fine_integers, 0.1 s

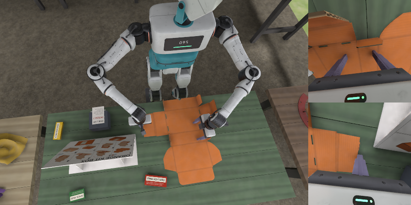R 480 -278 13, 0 -1 -100, 2 -100 1, 0. L 555 86 17, 1 -17 -99, 100 4 0, 100. Base. Camera 713 -231 1053, -35 5 -94, 11 99 1
47982,-27808,1317,31272,382,-31,0,55545,8620,1658,20946,21708,-1741,10017,0,0,0

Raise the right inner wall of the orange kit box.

48101,-27020,2166,31417,476,-37,0,55470,8551,761,20918,21661,-1782,10024,0,0,0
